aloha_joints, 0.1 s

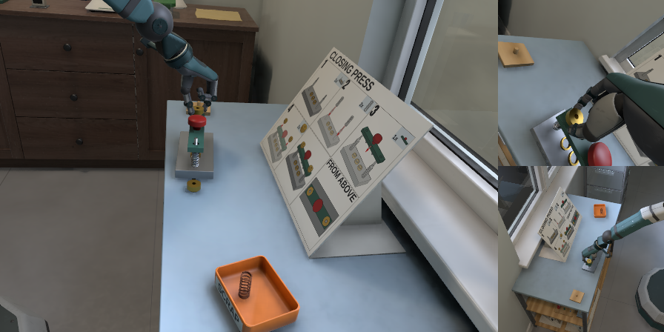R joints 2 35 95 13 0, 695 -4 99, 0 0 -100, 100 -3 0, 13, tips 10 25 124, 19 63 126, 7 44 71. Torso joints 485. Camera 287 -837 502, 49 71 -51, 85 -51 10
[0.030, 0.610, 1.654, 0.233, -0.001, 0.14, 0.010, 0.025, 0.124, 0.019, 0.063, 0.126, 0.007, 0.044, 0.071, 0.485]

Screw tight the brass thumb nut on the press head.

[0.030, 0.609, 1.654, 0.234, 0.000, 0.00, 0.019, 0.037, 0.121, 0.018, 0.051, 0.122, 0.007, 0.044, 0.070, 0.485]
